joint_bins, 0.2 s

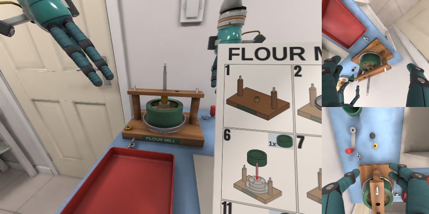R joints 121 70 -118 100 -67 67 65, 473 -277 989, 0 -2 -100, -92 39 -1, 66, tips 0 -45 146, 12 39 147, -12 38 147. L joints 109 60 -90 103 -71 56 84, 490 60 1034, 15 -39 -91, 93 37 0, 126, tips 0 81 142, 12 -83 141, -12 -82 142. Torso joints 477. Base. Head -14 24. Camera 197 -23 1065, 88 -23 -41, -25 -97 0

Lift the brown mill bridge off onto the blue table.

130 115 134 119 135 134 132 128 128 123 128 128 129 128 128 129 128 127 129 128 129 128 127 127 255 128 133 125 128 127 128 128 125 127 129 128 128 128 128 128
